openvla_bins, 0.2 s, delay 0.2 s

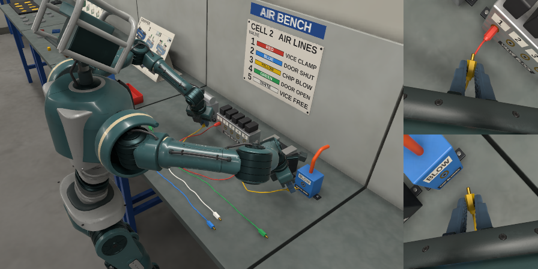R 320 188 1224, 47 69 55, 11 57 -81, 14. L 13 -51 1537, 20 48 86, 90 25 -35, 14. Base. Camera 943, 0 -81 -58

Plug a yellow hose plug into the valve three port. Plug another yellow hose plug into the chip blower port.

132 130 133 128 105 111 1 147 140 123 127 151 145 1 128 128 128
